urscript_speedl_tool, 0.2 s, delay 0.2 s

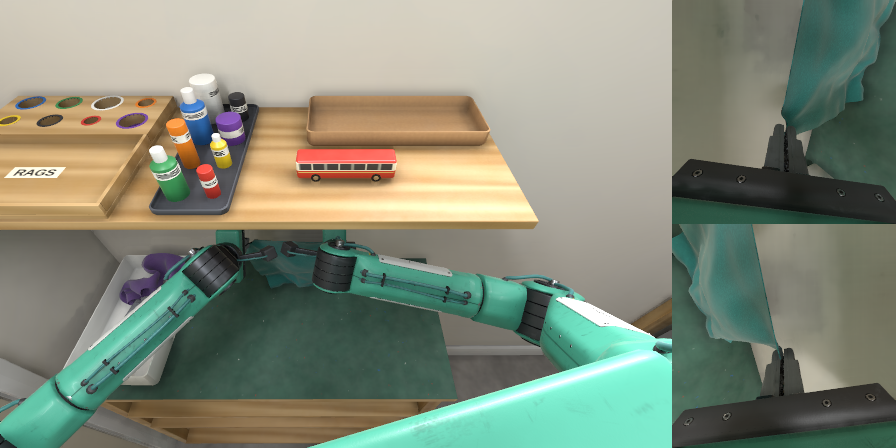R -4 604 483, -1 62 79, 0 -79 62, 2. L -219 609 477, 0 62 78, -2 78 -62, 2. Base. Camera 1690, 0 75 66, 100 0 0

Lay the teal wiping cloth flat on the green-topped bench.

speedl(in_tool([-0.002, -0.227, -0.021, 0.04, -0.03, 0.02]), a=5) # right
rq_move(254) # right
speedl(in_tool([0.003, 0.235, -0.034, -0.06, 0.01, 0.00]), a=5) # left
rq_move(243) # left
set_base([0.000, 0.000, 0.00])
